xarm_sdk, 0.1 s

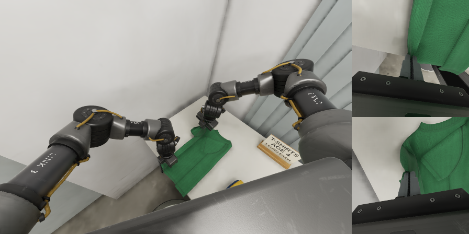R 509 -290 116, 20 -4 -98, -89 -43 -16, 2. L 384 -43 50, 1 1 -100, -90 -43 -1, 4. Base. Head -15 52. Camera 122 -20 777, 59 -16 -79, -26 -97 0
right.set_servo_cartesian([509.1, -289.7, 115.6, -170.6, -6.7, -65.6])
right.set_gripper_position(17)
left.set_servo_cartesian([383.9, -43.3, 49.5, -179.2, 0.0, -64.4])
left.set_gripper_position(27)
base.move(0.0, 0.0, 0.0)
head.move(-14.9, 52.1)

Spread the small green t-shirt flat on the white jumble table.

right.set_servo_cartesian([505.2, -291.1, 115.3, -170.0, -6.7, -65.6])
right.set_gripper_position(0)
left.set_servo_cartesian([382.5, -43.8, 49.4, -178.5, 0.0, -64.4])
left.set_gripper_position(9)
